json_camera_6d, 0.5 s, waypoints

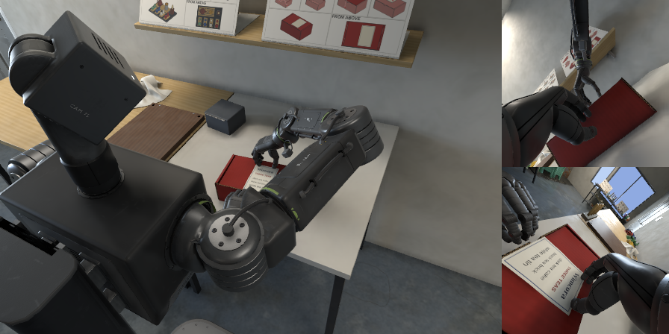R 50 -9 1061, 10 69 72, -93 -20 32, 35, tips 13 16 105, 18 63 106, 3 64 105, -11 64 102, -23 66 91. L -5 106 990, 33 -7 94, -17 98 13, 16, tips 13 -25 104, 17 -54 105, 3 -53 105, -11 -54 102, -23 -56 92. Base. Camera 817, -8 -72 -69
{"right": {"position": [0.050, -0.009, 1.061], "rotation": [-0.365, 0.697, -0.617, -0.926, -0.203, 0.318], "gripper": 0.035, "thumb": [0.013, 0.016, 0.105], "index": [0.018, 0.063, 0.106], "middle": [0.003, 0.064, 0.105], "ring": [-0.011, 0.064, 0.102], "little": [-0.023, 0.066, 0.091]}, "left": {"position": [-0.005, 0.106, 0.990], "rotation": [0.928, 0.199, -0.314, -0.167, 0.978, 0.127], "gripper": 0.016, "thumb": [0.013, -0.025, 0.104], "index": [0.017, -0.054, 0.105], "middle": [0.003, -0.053, 0.105], "ring": [-0.011, -0.054, 0.102], "little": [-0.023, -0.056, 0.092]}, "base": [0.000, 0.000, 0.000]}

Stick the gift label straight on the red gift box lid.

{"right": {"position": [0.039, 0.016, 1.045], "rotation": [-0.362, 0.698, -0.617, -0.927, -0.199, 0.319], "gripper": 0.038, "thumb": [0.012, 0.015, 0.105], "index": [0.018, 0.066, 0.106], "middle": [0.003, 0.063, 0.105], "ring": [-0.010, 0.063, 0.103], "little": [-0.023, 0.066, 0.091]}, "left": {"position": [-0.004, 0.109, 1.008], "rotation": [0.928, 0.200, -0.315, -0.188, 0.980, 0.067], "gripper": 0.016, "thumb": [0.013, -0.025, 0.104], "index": [0.017, -0.054, 0.105], "middle": [0.003, -0.053, 0.105], "ring": [-0.011, -0.054, 0.102], "little": [-0.023, -0.056, 0.092]}, "base": [0.000, 0.000, 0.000]}
